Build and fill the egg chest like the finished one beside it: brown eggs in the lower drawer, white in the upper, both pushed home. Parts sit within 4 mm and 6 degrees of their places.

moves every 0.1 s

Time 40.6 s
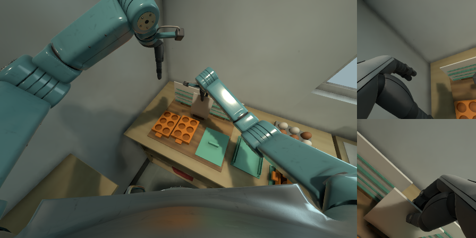C555 R535622371498600497546503589000t515539624i521553626m504554625e567588291 L482566357500600500505500400096t515512623i521394624m504394625e421543303 E497555

R500484500i499492497
R500490500499500500500
hold
hold
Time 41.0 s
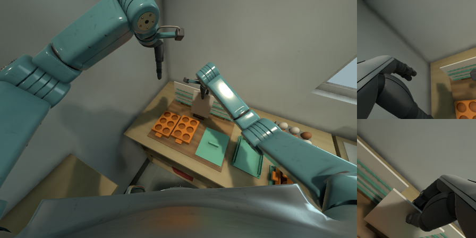C555 R535618370498600496546504589000t515539624i521553625m504554625e567587292 L482566357500600500505500400096t515512623i521394624m504394625e421543303 E497555

R501498500
R505491497
R511483493
R523481485501500500500e525502494
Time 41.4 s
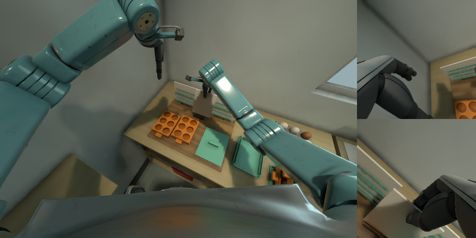C555 R539614368498600497546504589000t515539624i520553625m504554625e569587292 L482566357500600500505500400096t515512623i521394624m504394625e422543302 E497555

R535484479
R543490474501501499500
R545493473
R545496472
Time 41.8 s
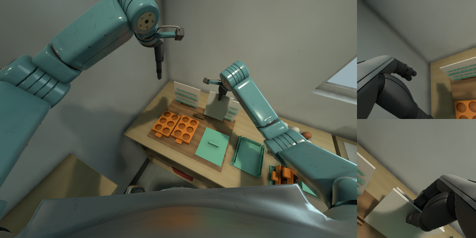C555 R556609358499600499546502589000t515539624i520553625m504554625e584590284 L482566357500600500505500400096t515512623i521394624m504394625e421543303 E497555

R546498472500501500500
R545499472501501500500
R545499471
R545499471500501499500e539493464
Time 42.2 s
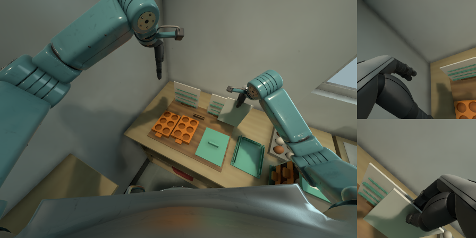C555 R576609345499600500547501588000t515539624i520553625m504554625e600591270 L482566357500600500505500400096t515512623i521394624m504394625e421543303 E497555

R544499471500502499500
R544500471501502500500
R544502471501502500500
R544503471m500498499
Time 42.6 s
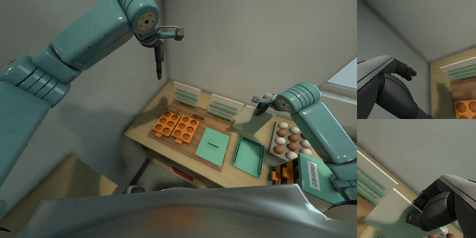C555 R594609333499600502550499587000t515539624i520553625m504554625e615586252 L482566357500600500505500400096t515512623i521394624m504394625e421543303 E497555

R543506472500501499500
R536513476501501499500
R527520481501502499500
R515522488
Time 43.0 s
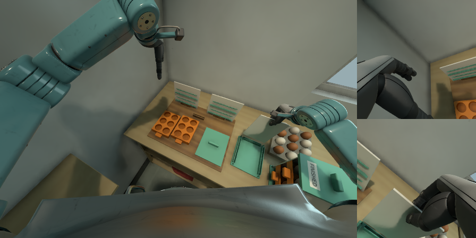C555 R608616323500600503551498586000t515539624i520553625m504554625e621582234 L482566357500600500505500400096t515512623i521394624m504394625e421544303 E497555

R506519495
R501512499
hold
hold
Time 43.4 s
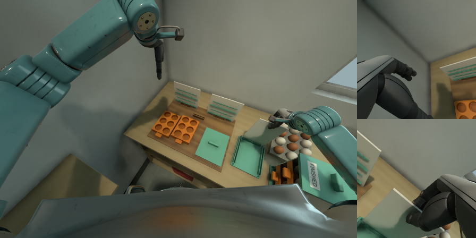C555 R609620323500600503551498586000t515539624i520553625m504554625e620584231 L482566357500600500505500400096t515512623i521394624m504394625e421543303 E497555

hold
R500500501
R499502501500500499500
R499504500
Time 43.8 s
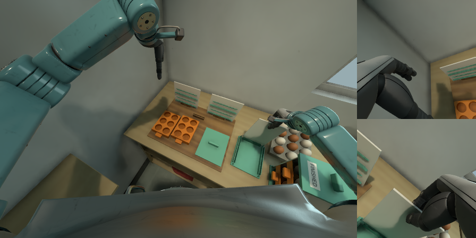C555 R608620323501600503551497586000t515539624i520553625m504554625e620584232 L482566357500600500505500400096t515512623i521394624m504394625e421543303 E497555

R499505500
R500505500
R500505500
R500506499
